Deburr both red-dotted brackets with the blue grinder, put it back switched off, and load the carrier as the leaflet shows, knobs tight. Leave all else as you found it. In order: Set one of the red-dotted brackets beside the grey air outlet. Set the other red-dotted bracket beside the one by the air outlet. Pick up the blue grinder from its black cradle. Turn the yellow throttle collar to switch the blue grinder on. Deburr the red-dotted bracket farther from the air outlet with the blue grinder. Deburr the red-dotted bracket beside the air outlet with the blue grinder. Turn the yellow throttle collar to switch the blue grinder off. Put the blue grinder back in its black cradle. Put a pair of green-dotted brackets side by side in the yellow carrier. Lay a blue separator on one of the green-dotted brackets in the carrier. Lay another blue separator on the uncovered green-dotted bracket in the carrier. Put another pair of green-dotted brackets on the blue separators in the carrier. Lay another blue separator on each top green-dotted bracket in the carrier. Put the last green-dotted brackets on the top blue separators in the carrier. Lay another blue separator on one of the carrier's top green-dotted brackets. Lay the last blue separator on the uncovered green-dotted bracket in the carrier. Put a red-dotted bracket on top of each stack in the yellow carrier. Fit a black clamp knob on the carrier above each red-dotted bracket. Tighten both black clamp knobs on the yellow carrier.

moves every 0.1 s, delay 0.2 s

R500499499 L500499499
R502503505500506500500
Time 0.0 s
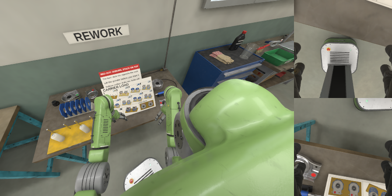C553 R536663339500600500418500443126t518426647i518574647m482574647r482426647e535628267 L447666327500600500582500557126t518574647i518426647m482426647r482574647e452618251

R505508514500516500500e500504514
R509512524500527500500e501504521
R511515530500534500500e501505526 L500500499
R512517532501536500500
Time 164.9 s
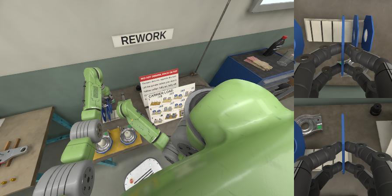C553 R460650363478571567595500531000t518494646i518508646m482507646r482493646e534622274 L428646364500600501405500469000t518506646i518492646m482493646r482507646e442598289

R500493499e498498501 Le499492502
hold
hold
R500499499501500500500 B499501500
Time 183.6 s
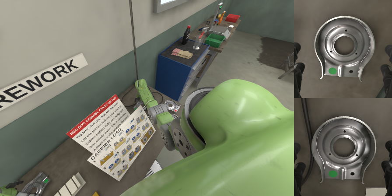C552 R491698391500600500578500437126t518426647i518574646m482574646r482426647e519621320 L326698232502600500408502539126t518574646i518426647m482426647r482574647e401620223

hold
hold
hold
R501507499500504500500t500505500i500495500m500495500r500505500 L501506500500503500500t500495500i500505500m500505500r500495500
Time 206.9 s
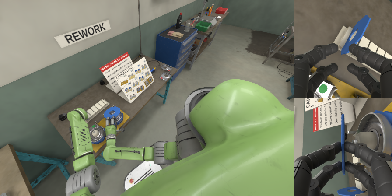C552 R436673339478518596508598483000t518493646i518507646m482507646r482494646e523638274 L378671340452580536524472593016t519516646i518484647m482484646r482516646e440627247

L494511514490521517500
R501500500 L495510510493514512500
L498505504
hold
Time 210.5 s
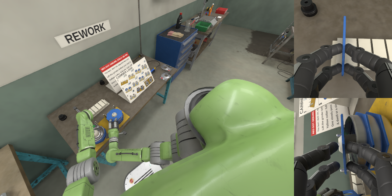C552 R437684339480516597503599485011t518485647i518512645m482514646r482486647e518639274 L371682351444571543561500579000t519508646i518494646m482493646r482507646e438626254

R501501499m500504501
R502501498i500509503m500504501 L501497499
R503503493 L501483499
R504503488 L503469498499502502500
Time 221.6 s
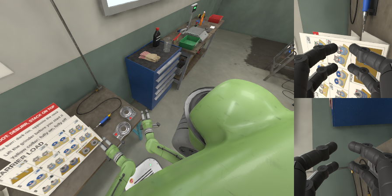C553 R496670349479516597503599485016t518484647i518516646m482516647r482484647e569628252 L426678299422514561510599491017t519516647i518484647m482484646r482516646e446634199

hold
hold
hold
hold
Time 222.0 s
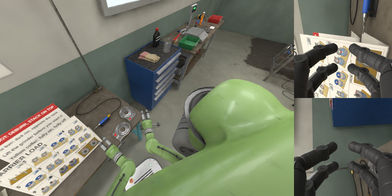C552 R497669350479515597503599485016t518484647i518516646m482516647r482484647e570628253 L426678300422513561510599492017t519516647i518484647m482484646r482516646e446634200

R500501501499500500500t500499500r500499500 Lt500501500i500499500m500499500r500501500
R494503504493501502500t500494500i500506500m500506500r500493500 Lt500506500i500494500m500493500r500506500
R488506507487502504500t500488500i500512500m500512500r500488500 Lt500512500i500488500m500488500r500512500
R484507508485502505500t500485500i500516500m500516500r500484500 Lt500515500i500484500m500484500r500516500
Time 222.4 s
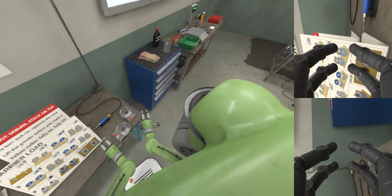C552 R496670350480519596502598481019t518482647i518517646m482517647r482483647e569629253 L426678300422513561510599491020t519518647i518482647m482482646r482518646e446634200

R483508507484502505500t500483500i500518500m500518500r500482500 Lt500517500i500482500m500482500r500518500
R483508508483503506500t500483500i500518500m500518500r500482500 Lt500517500i500482500m500482500r500518500
R483508509482504506500t500483500i500518500m500518500r500482500 L501500501499500499500t500517500i500482500m500482500r500518500
R481510511480505506500t500483500i500518500m500518500r500482500 L505503506495500493500t500517500i500482500m500482500r500518500
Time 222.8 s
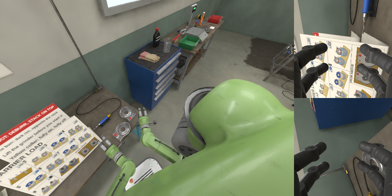C552 R489674354481538590493591460060t518461647i518538647m482537647r482462647e562630255 L426678300422513561510599492061t519539647i518462647m482462647r482538647e446634200

R478511512477506506500t500483500i500518500m500518500r500482500 L510506512490500486500t500517500i500482500m500482500r500518500
R475513514474508506500t500483500i500518500m500518500r500482500 L513507516486500482500t500517500i500482500m500482500r500518500
R472514515471510506500t500483499i500518499m500518499r500482499 L514507518484500480500t500518499i500482499m500482499r500518499
R470515516470512505500t500488500i500513500m500514499r500486499 L515508519484500479500t500509500i500487499m500487499r500513499
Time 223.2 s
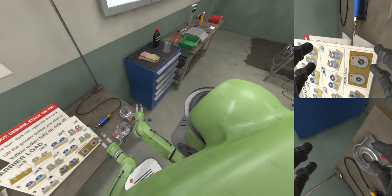C552 R480680359484563576481573435106t518439647i518561647m482560648r482440647e549631262 L429681304425533557526594479107t519562647i518439647m482439647r482561647e447633202

R470515517470513504500t500493500 L515508520484500478500t500507500
R472515516472513503500 L516509521483500477500
R473514516473513502500 L517510523481500475500t500502499
R476512514476513501500 L519512525479500472500t500499500
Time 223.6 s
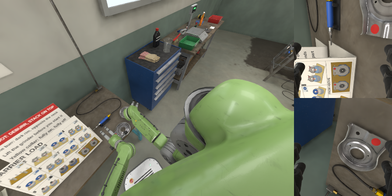C552 R470686364490586550465544417126t518426647i518574647m482574646r482426646e533631276 L435685311438562547549578462126t519574647i518426646m482426646r482574646e451632207

R478511513478513500500 L521513527478500470500
R481511511480511499500 L521513527478500470500
R482511510483510498500 L519513525479500472500
R485514509486509498500 L515516519482500476500
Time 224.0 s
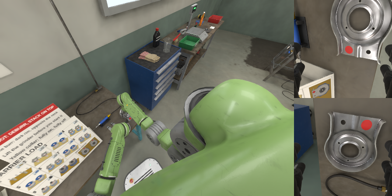C552 R460693369496598520449515415126t518426647i518574647m482575646r482426646e515626296 L444692321469592523573539444126t519574647i518426646m482426646r482574646e456630226

R487515507488507498500 L511516514487500482500
R493509503493504499500 L506511506493500490500
L502503500498500496500
R501498497
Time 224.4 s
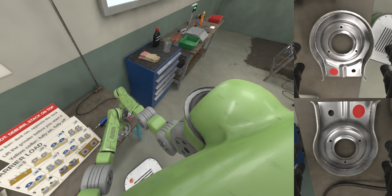C553 R454699371500600499439500421126t518426647i518574647m482575646r482425646e502617313 L451699328499600500579500439126t519573647i518426646m482426646r482574646e454624251

hold
hold
hold
R499500501 L499501501
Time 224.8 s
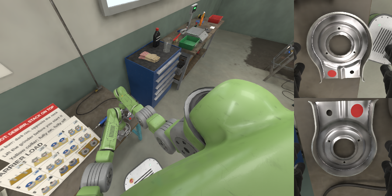C552 R454699372500600500439500421126t518426647i518574647m482575646r482425646e501617314 L451699328500600500579500439126t519573647i518426646m482426646r482574646e453624252

hold
hold
hold
hold
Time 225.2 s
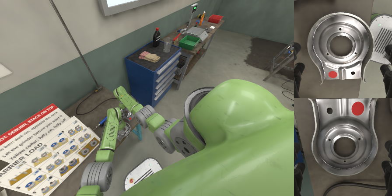C553 R454699372500600499439499421126t518426647i518574647m482575646r482425646e502617314 L451699328500600500579500439126t519573647i518426646m482426646r482574646e454624251

R501499499
R500502499t500505500i500495500m500494500r500506500 L500503501500498500500t500495500i500506501m500506501r500494501
R499508497 L501509505500495500500
R499512496t500504500m500495500r500505500 L502513506500494500500t500496500i500505500m500505500r500495500
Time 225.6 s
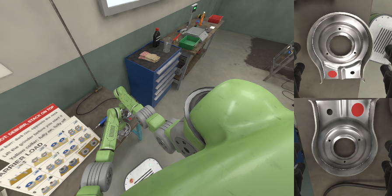C553 R454699372500600500439500421126t518427647i518572647m482573647r482427647e501617314 L451699328500600500580500440126t519572647i518428647m482428646r482572647e453624252

R500513497t500503500i500497499m500496500r500505500 L501514502t500497500i500504500m500504500r500496500
R500510498t500503500i500496500m500495500r500505500 L501510499t500497500m500504500r500496500
R501506498t500503500i500496500m500496500r500505500 L500505498501500500500i500504500m500504500r500496500
R501502498t500503500i500496500m500496500r500501500 L500502498t500497500i500499500m500499500r500496500
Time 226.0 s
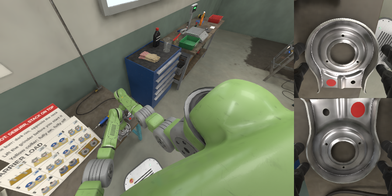C553 R453705371500600499439499421117t518433647i518566647m482565647r482435647e501618314 L452705330500600499583500444116t519566647i518434647m482434647r482565647e454625254

Rt500503500i500501500m500501500r500500501 Lt500497500m500499500r500501500
Rt500499500i500499501m500498501r500503501 Lt500497500
Rt500507501i500487502m500486502r500516502 Li500506501m500507501r500494501
Rt500515503i500474503m500474503r500527502 Lt500490502i500519503m500519503r500481502
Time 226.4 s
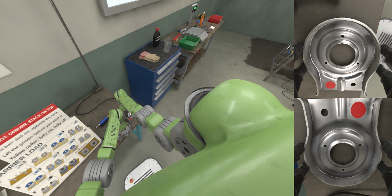C553 R453705371500600500439500421115t518435647i518566647m482565647r482435647e500618315 L452706330500600500583500444115t519563647i518432647m482433647r482565647e454625255

Rt500520502i500468501m500467501r500534501 L500500499t500482502i500530503m500530503r500470501
Lt500480502i500531502m500531502r500469501
hold
Ri500470502
R501499498r500534501
Lm500530502
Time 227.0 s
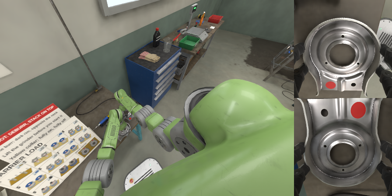C553 R453706371500600500439500421109t519437647i518562647m482563647r482437647e501618315 L452706330500600500583500444110t519562647i518436647m482437647r482561647e454625254

hold
hold
L498483498501496501500
L493465496502491501500
L483450493504480502500
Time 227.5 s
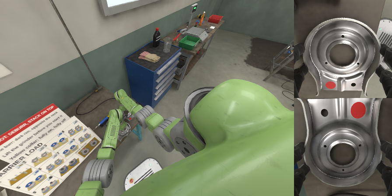C553 R454706371500600500439500421109t519437647i518562647m482563647r482437647e501618314 L452705329500600500583500444110t519562647i518436647m482437647r482561647e454625253

L475446488505469502500
L469445486506463502500
L467446486507461501500
L467447486508460501500
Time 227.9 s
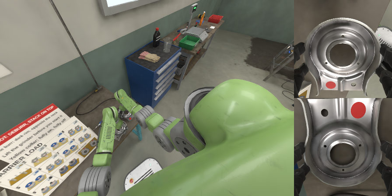C553 R454705371500600500439500421109t519437647i518562647m482563647r482437647e501618314 L444686326497600506597504475110t519562647i518436647m482437647r482561647e452623244

L467446486508459500500
L467446485509459499500
R501496498 L467446485510460498500
R498482496500497500500 L466446485510460497500
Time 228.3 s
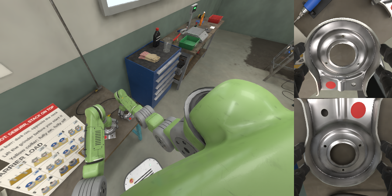C553 R454706371500600500439500421109t519437647i518562647m482563647r482437647e501618315 L430664321491599515595503532110t519562647i518436647m482437647r482561647e450621237

R494467492501491500500 L466446485510461496500
R485457482501480500500 L467446484511461496500
R478455470500470500500 L467448484512461495500
R473454465500463500500 L467455484511460493500
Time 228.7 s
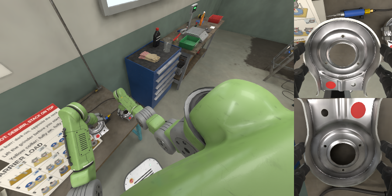C553 R452697368500600500446500416109t519437647i518562647m482563647r482437647e502618310 L416643315486596523562490578110t519562647i518436647m482437647r482561647e448617235

R471456463499461500500 L466463484509461492500
R470457463499460500500e491490494 L466475485507461491500e487486506
R470457463499460500500e491494495 L466486486506461489500e486488505
R471458463500459499500e490496495 L466494486504461489500e485489505
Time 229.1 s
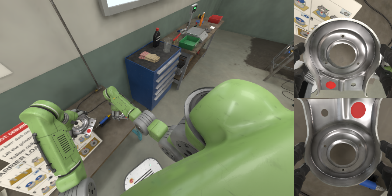C553 R441679355500600500496500400109t519437647i518562647m482563647r482437647e499614303 L402626309482594528509473596110t519562647i518436647m482437647r482561647e443612237

R471457462500459499500e488495495 L467497485503461489500e484492506
R471456462500460500500e487495496 L468498485503461490500e484491506
R471456462499460500500 L468499485503461490500
R471456462499460499500e485483497 L468499485502461491500e482489505
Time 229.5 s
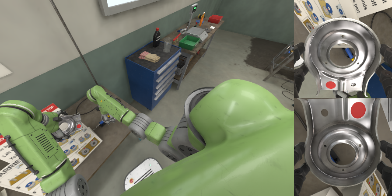C553 R431665341500600500546500411109t519437647i518562647m482563647r482437647e495613299 L389624304483596524458471586110t519562647i518436647m482437647r482561647e438609238

R471456463500460499500 L468499485502461491500
R471457463500460500500e484481495 L468499486502461492500e481488505
R472457463500460500500 L468499486502461493500
R472458463499460500500e484479494 L469499486501461494500e481486504
